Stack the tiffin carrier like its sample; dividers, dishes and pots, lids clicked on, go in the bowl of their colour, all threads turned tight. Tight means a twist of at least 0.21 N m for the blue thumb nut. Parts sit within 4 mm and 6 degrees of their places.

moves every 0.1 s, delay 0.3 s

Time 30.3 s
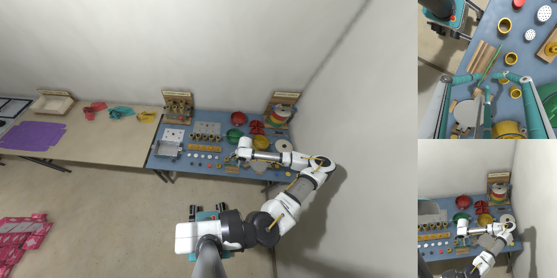C559 R553758353499600500511500599028t500480700i518510700m482510700e625655305 E496559

R498519497
R498521498
R499520498
R499517498
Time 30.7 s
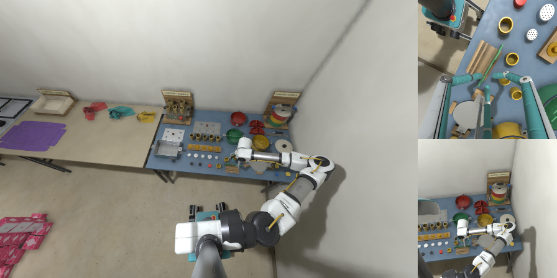C559 R553762353500600500511500599028t500480700i518510700m482510700e624656306 E496559

R499510499
hold
hold
R499499499
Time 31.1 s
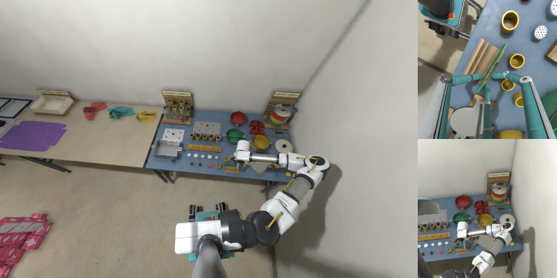C559 R553768352500600500511500599028t500480700i518510700m482510700e623659307 E496559

hold
Rt500503500i497498500m503498500
Rt500506500i495497500m505497500
Ri495497500m505497500
Rt500506500i495497500m505497500
Rt500506500i495497500m505497500
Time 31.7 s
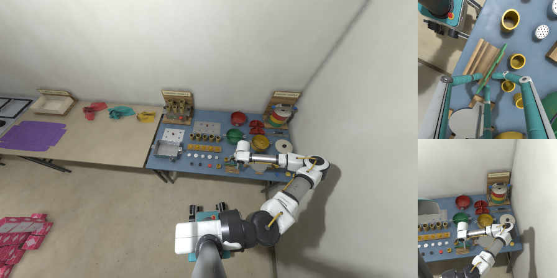C559 R553769353500600500511500599022t500483700i515509700m485509700e623659307 E496559

Rt500506500i495497500m505497500
Rt500506500i495497500m505497500
Rt500501500i499499500m505497500
Rt500500499m506496499
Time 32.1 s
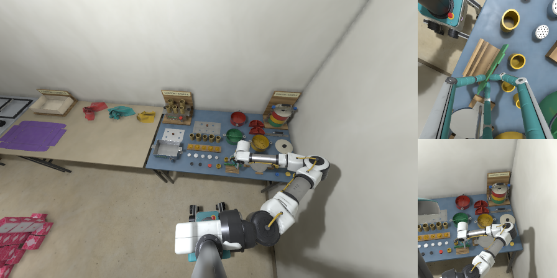C559 R553769353500600500511500599008t500490700i509505700m491505700e623659307 E496559

Rt500507497i493495497m506496497
Rt500515495i484491493m514491493
Rt500522492i477486488m521487488
R499497499t500522491i477485488m523485487
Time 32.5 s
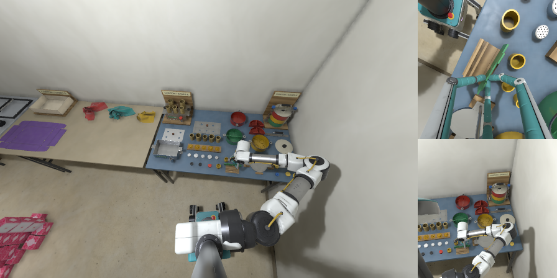C559 R553769353500600500511500599003t500490700i507504700m495504700e623659307 E496559

R499490499
R499481501m522485488e504489496
R500471505501504500500t500520492m521485489
R500464510500508500500
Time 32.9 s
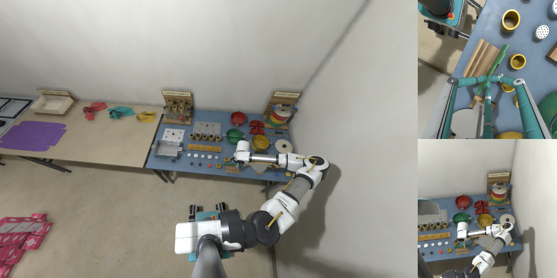C559 R553768352500600500511500599000t500493699i505504699m497504699e623659307 E496559

R500456518500515500500
R500453527500521500500
R501460539501530500500
R501473550501537500500e485489519
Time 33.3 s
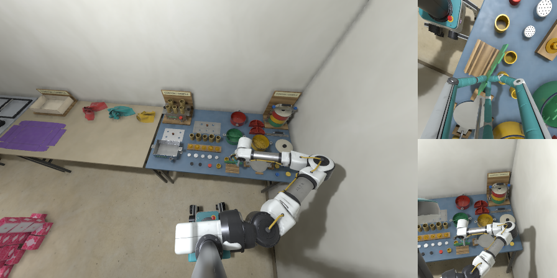C559 R553756356500600500519500598000t500493699i505504699m497504699e624654306 E496559

R502486557500543500500e478493525
R502493561501545500500e474495528
R502497561501546500500e472498529
R502498561502546500500
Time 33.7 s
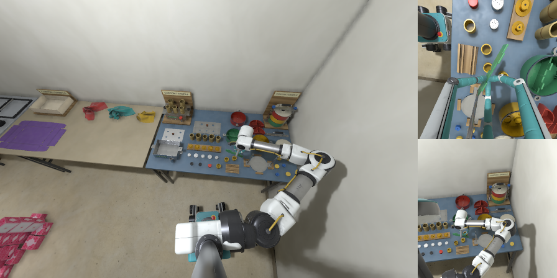C559 R554746372500600501556500583000t500493699i505504699m497504699e619649311 E496559

R502499561502546500500
R502501560502546501500
R502509555502542501500m520484489
R502516547502537501500e466514525
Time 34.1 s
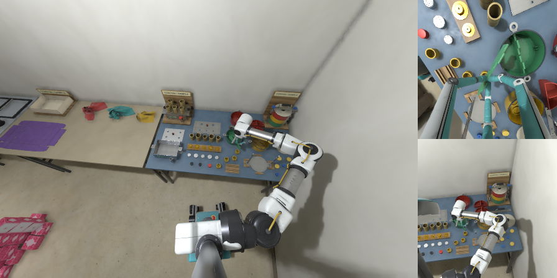C559 R555745393500600501591499542000t500493699i505504699m497504699e609649321 E496559

R501520534501527500500e471514519
R500516523502518500500e479512514
R500510511501509500500e488508507
R500503504501504500500
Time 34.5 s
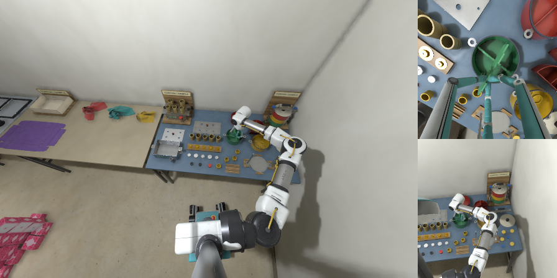C559 R556750410500600502600500497000t500493699i505504699m497504699e597653329 E496559

R499500500501501500500
hold
R499499498
hold
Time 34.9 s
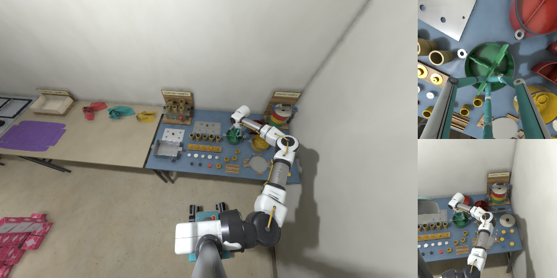C559 R556753413500600502599501489000t500493699i505504699m497504699e594654331 E496559

hold
hold
hold
R498499497502500497500
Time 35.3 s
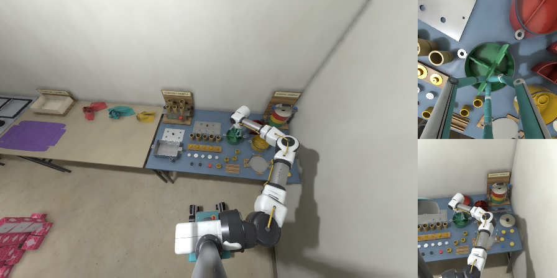C559 R556753413500600503599501489000t500493699i505504699m497504699e595654331 E496559

R496501496503501495500
R496502495504501494500
R496504496503501496500
R497504497502500497500
R498505496501500499500
R498506496
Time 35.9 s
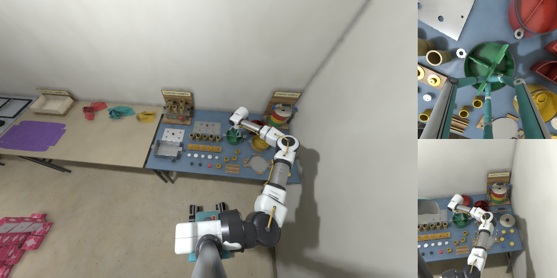C559 R555754413505600506599496488000t500493699i505504699m497504699e595654331 E496559

R499507497t499521492m519483489
R500509498
R500510499499500500500
R499507499
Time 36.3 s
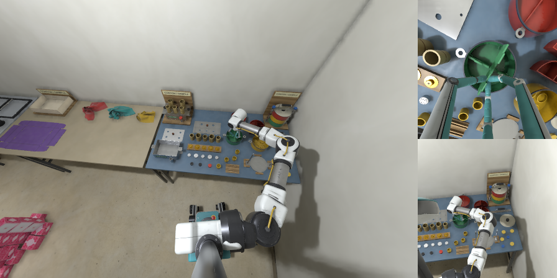C559 R555756412506600507599495488000t500493699i505504699m497504699e595655331 E496559

R499503500
R499501500
R499500500
R499500499
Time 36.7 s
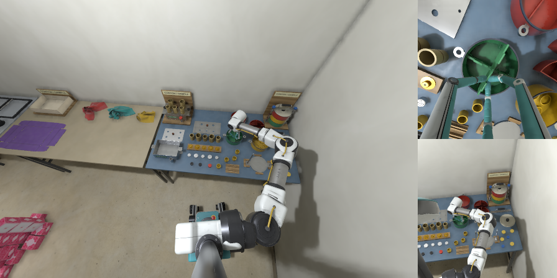C559 R555760412506600506599495488000t500493699i504504699m496504699e594657331 E496559

R499500498
R499500497
R499500496
R499500498
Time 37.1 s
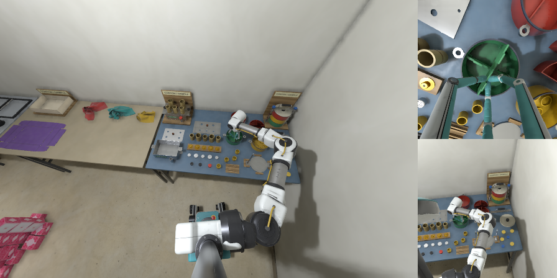C559 R555760412506600506599495488000t500493699i504504699m496504699e594657331 E496559

R499500499t499521491i479485489
R499500500
R499500500
R500500499
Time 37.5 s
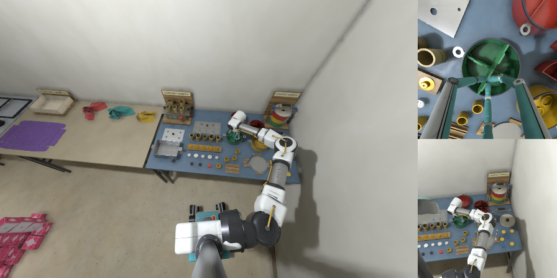C559 R555761412506600506599495488000t500493699i504504699m496504699e594657331 E496559

R500500499
hold
R499500499499500500500
R497499500
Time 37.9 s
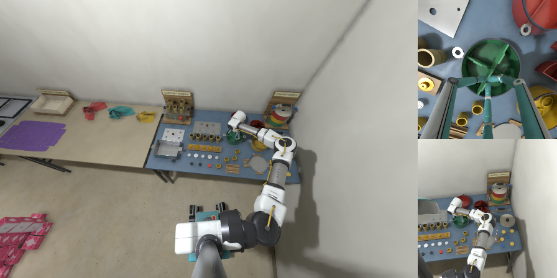C559 R555761412506600506599495488000t500493699i504504699m496504699e594658331 E496559

R497500500
R498499500499500500500
R500500499
R501499499t499521491i480485489
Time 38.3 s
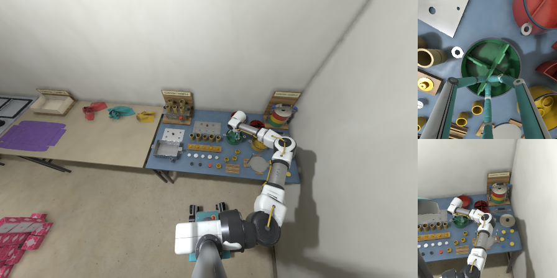C559 R555762412506600505599495488000t500493699i504504699m496504699e593658332 E496559

R501500498499500500500t499521491
Rt499521491
R499499499t499521491
R497499500t499521491i480485490
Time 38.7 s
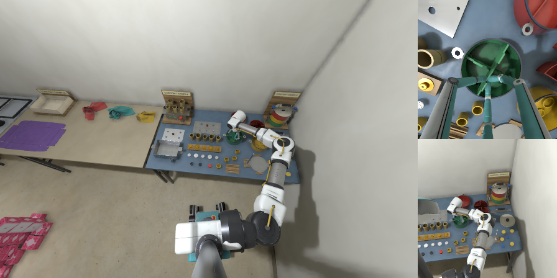C559 R555762412506600504599495488000t500493699i505504699m496504699e592659332 E496559

R497499500499500500500t499521491
R498500499t499521491
R499500499499500500500t499521491
R500500499499500500500t499521491
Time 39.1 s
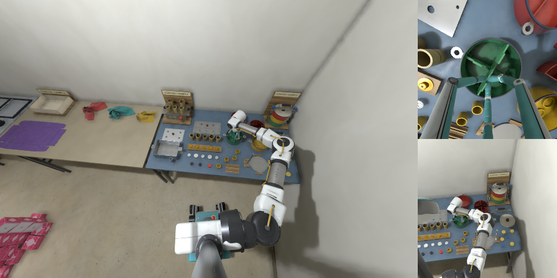C559 R555763412506600503599495488000t500493699i505504699m496504699e592659332 E496559

R500500499t499521491i481485490
R500500499499500500500t499521491
R499501499499500500500t499521491
R499501500498500500500t499521491
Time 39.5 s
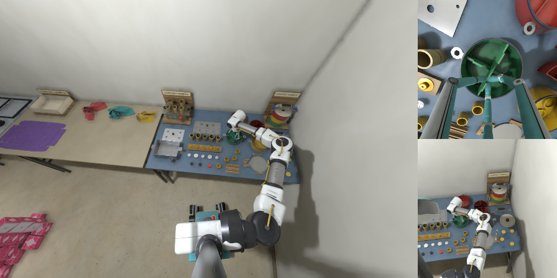C559 R555763412506600502599495488000t500493699i505504699m496504699e591659333 E496559

Rt499521491
Rt499521491
Rt498521491
Rt498521491
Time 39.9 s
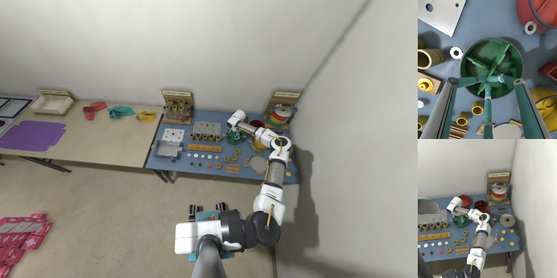C559 R555764412505600500599495488000t500493699i505504699m496504699e589660334 E496559

Rt498521491
Rt498521491
R499499499500500499500t498521491
R497498499499500495500t498521491
R494498500499500491500t498521491
R493498500499500490500t498521491
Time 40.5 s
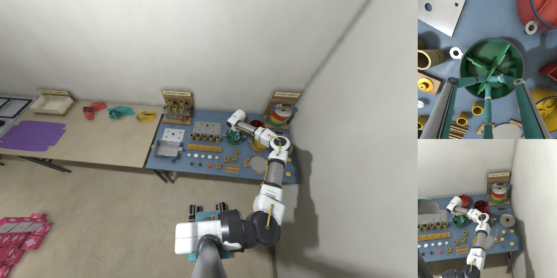C559 R555764412506600500599494488000t500493699i505504699m496504699e589660334 E496559

R494498499499500492500t498521491
R498499499500500497500t498521491
R500498498500500502500t498521491i482485490e501499500
R504499498501500507500t498521491
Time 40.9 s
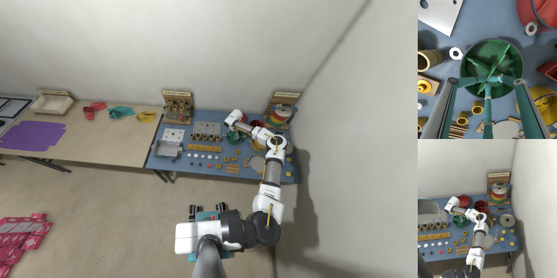C559 R554764413514599499598486488000t500493699i505504699m496504699e583660336 E496559

R506498498501500511500t498521491
R507498498502500513500t498521491
R508498498502500514500t498521491
R506499498501500512500t498521491
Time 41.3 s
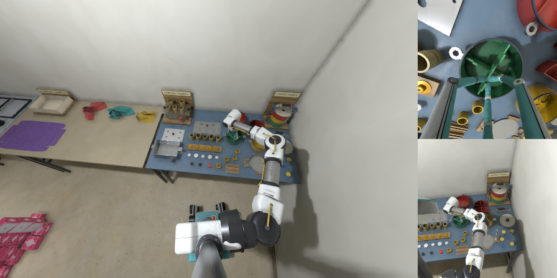C559 R555763412512599499599488489000t500493699i505504699m496504699e587659335 E496559

R504499498501500509500t498521491
R500499499500500503500t498521491
R498499499500500498500t498521491
R494498499499500492500t498521491
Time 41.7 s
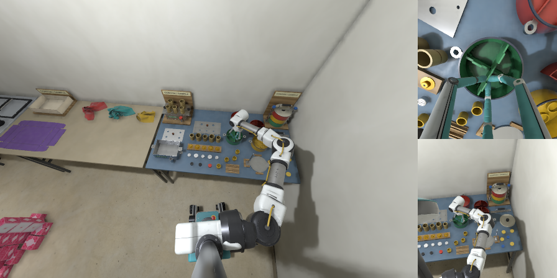C559 R556763412496600500599504488000t500493699i505504699m497504699e594661331 E496559

R492498500499500488500t498521491
R491498500499500486500t498521491
R491499500499500486500t498521491
R493499499499500488500t498521491
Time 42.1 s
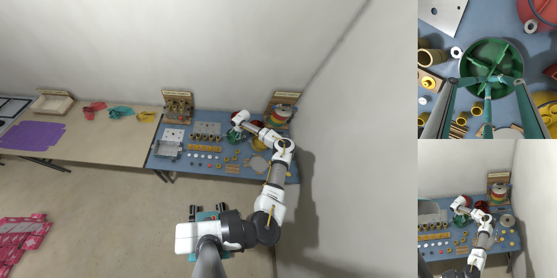C559 R556764412499600500599501488000t500493699i505504699m497504699e591660333 E496559

R495499499499500491500t498521491e480500508
R498499498500500497500t498521491e491500505
R500498498500500502500t498521491
R504498498501500507500t498521491
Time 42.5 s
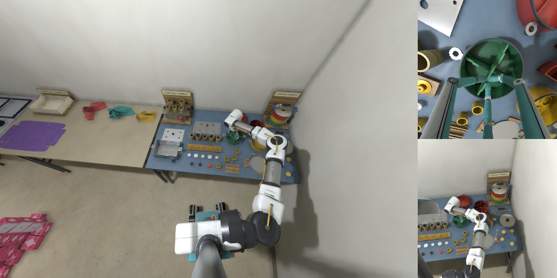C559 R554763412515599499598485489000t500493699i505504699m497504699e583660336 E496559

R506498498501500511500t498521491
R505498498501500509500t498521491
Rt498521491
Rt498521491
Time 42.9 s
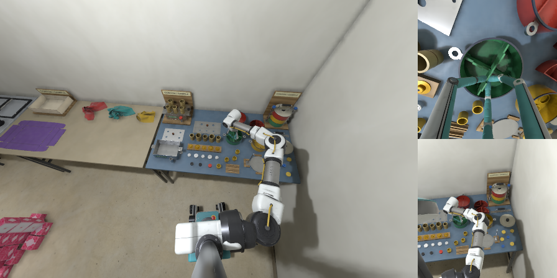C559 R555764412512599499599488489000t500493699i505504699m497504699e587659335 E496559

R498499499t498521491m518483489
Rt498521491
Rt498521491
R499502498501500500500t498521491
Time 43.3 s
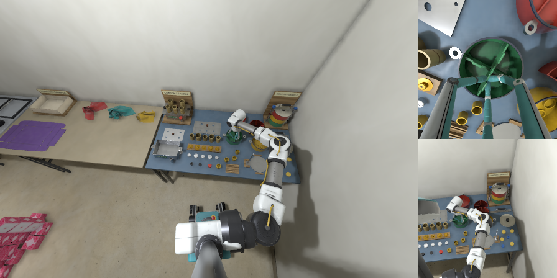C559 R555763412506600499599494488000t500493699i505504699m497504699e589660334 E496559

R499505498t498521491
R499508498502500500500t498521491
R499509498t498521491i482486491
R499508499t498521491i483486491
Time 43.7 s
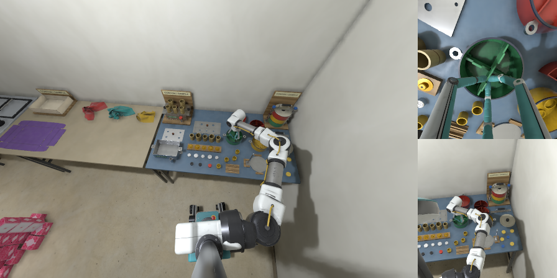C559 R555764412506600500599494488000t500493699i505504699m496504699e589660334 E496559

Rt498521492
Rt498520492
Rt498520492
Rt498520492
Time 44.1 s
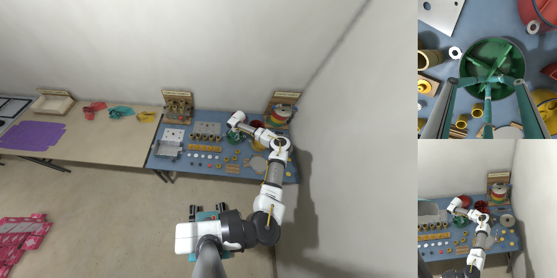C559 R555765413506600502599495488000t500493698i504504699m496504699e590661334 E496559

R499505499t498520492
R499501499t498520492
R499498499t498520492
R500494499500500500500t498520492
R499491498t498520492i483485491
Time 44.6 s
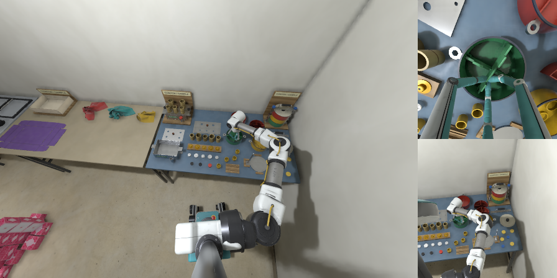C558 R555765413506600502599495488000t500493698i504504699m496504699e590661335 E496559

R499488498501500500500t498520492
R499487498t498520492
R499487498t498520492
R499487499t498520492e500493500
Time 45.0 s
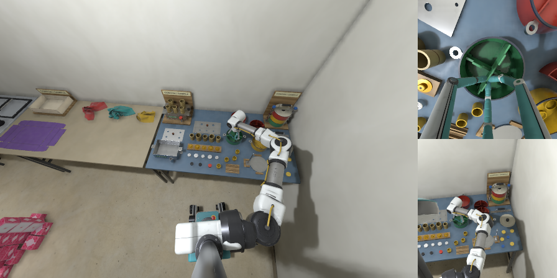C559 R555763412506600502599495488000t500493699i504504699m496504699e591660333 E496559

R499487499501500499500t498520492
R499488499t498520492
R499492498t498520492
Rt498520492
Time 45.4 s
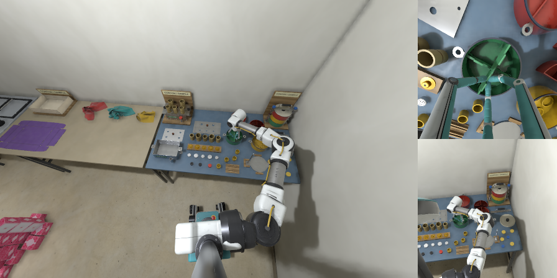C559 R555759412506600502599495488000t500493699i504504699m496504699e591657332 E496559

Rt498520492
Rt498520492
Rt498520492
Rt498520492
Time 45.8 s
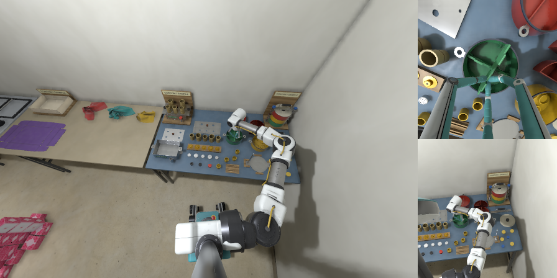C559 R555758412506600503599494488000t500493699i504504699m496504699e592656332 E496559

Rt498520492
Rt498520492
Rt498520492
Rt498520492
Rt498520492
Rt498520492
Rt498520492
Rt498520492
R499501499499499501500t498520492
R499504499497498502500t498520492
R499505499t498520492i483484490
R499503500t498520492
R499501500t498520492
R499500500t498520492
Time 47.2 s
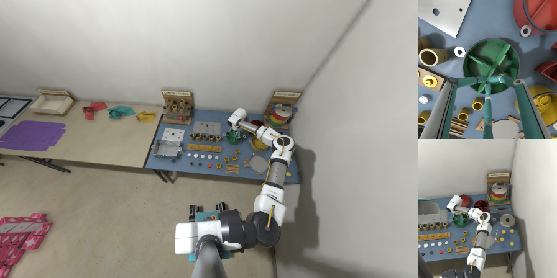C559 R555759412505600500599495490000t500493699i504504699m496504699e591657333 E496559

Rt498520492m518482489
R499500498t498520492
R499500497t498520492
R499500496t498520492
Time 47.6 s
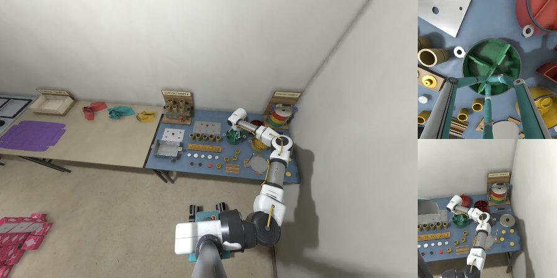C559 R555760412504600500599496490000t500493699i504504699m496504699e590658333 E496559

R500500498t498520492
Rt498520492
R499500500t498520492
Rt498520492
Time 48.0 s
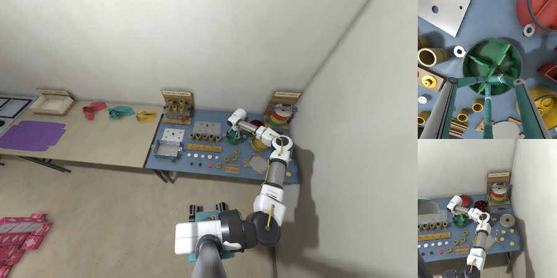C559 R555761412504600500599496490000t500493699i504504699m496504699e591658333 E496559

R498500499t498520492
R498500499499500500500t498520492
R499500499t498520492
R500499499t498520492
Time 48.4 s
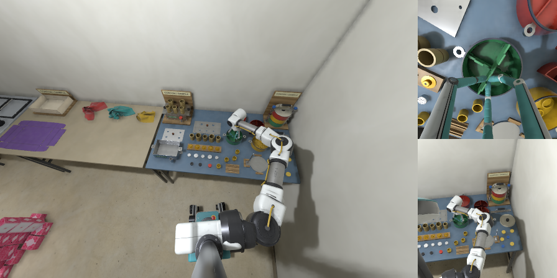C559 R555761412504600500599496490000t500493699i504504699m496504699e590658333 E496559

R501499499t498520492
R501499499499500500500t498520492
R500500499t498520492
R498500500t498520492
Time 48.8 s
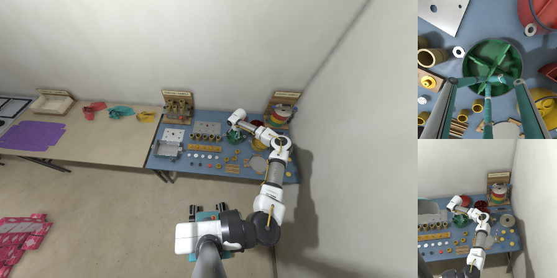C559 R555761412504600499599496490000t500493699i504504699m496504699e590659333 E496559

R497500500t498520492
R497499499499500500500t498520492
R498500499t498520492
R500500499t498520492
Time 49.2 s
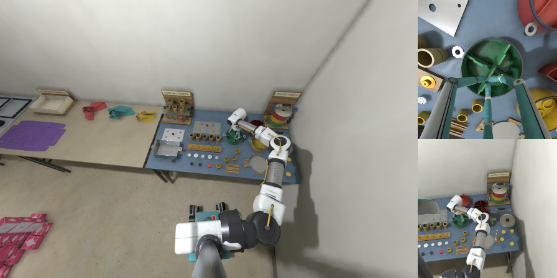C559 R555762412504600498599496490000t500493699i504504699m496504699e589659334 E496559

R502500499t498520492
R502499498499500500500t498520492
R501499498t498520492
R498500499t498520492
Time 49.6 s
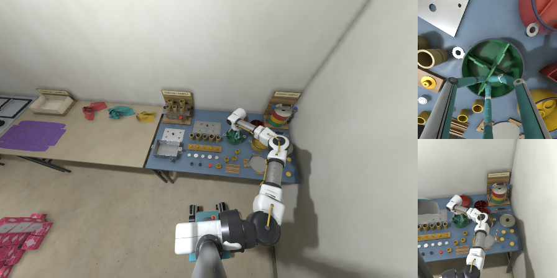C559 R555762412504600497599496490000t500493699i504504699m496504699e588660334 E496559

R498500499499500500500t498520492
R498500499t498520492
R499500499499500500500t498520492
R499501500499500500500t498520492
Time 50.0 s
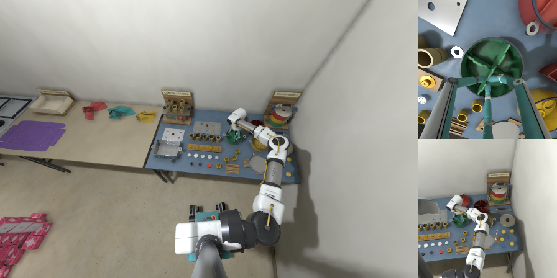C559 R555763412504600496599496490000t500493699i504504699m496504699e587660335 E496559

R499500500498500500500t498520492
R499500500t498520492
Rt498520492
Rt498520492
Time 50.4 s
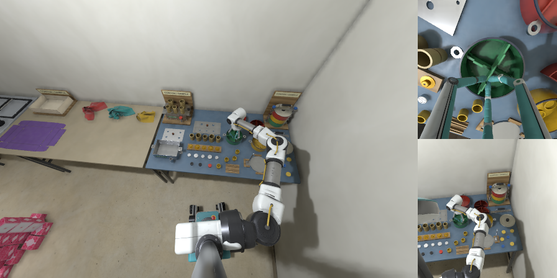C559 R555763413504600494599496490000t500493699i504504699m496504699e585661335 E496559

Rt498520492
R499499498t498520492
Rt498520492
R499499498500500499500t498520492
R497498500499500495500t498520492
R494497501499500491500t498520492
R493497501499500489500t498520492
